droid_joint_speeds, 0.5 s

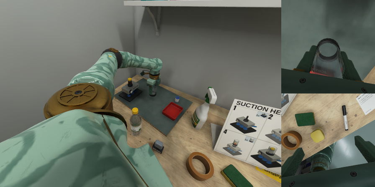R joints 109 33 -103 97 135 -102 88, 465 -148 297, 0 0 -100, 9 -100 0, 110. L joints 87 70 -108 68 120 -81 137, 433 570 121, 1 0 -100, 89 45 1, 49. Torso joints 471. Base. Head 62 41. Camera 69 75 617, 36 67 -65, 88 -47 0

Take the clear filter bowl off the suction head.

[0.00, 0.00, 0.00, 0.00, 0.00, 0.00, 0.00, 0.00, -0.26, -0.12, 0.01, -0.18, -0.02, 0.28, -0.17, 0.64, 0.000, 0.000, 0.000, 0.000, 0.00, 0.00]
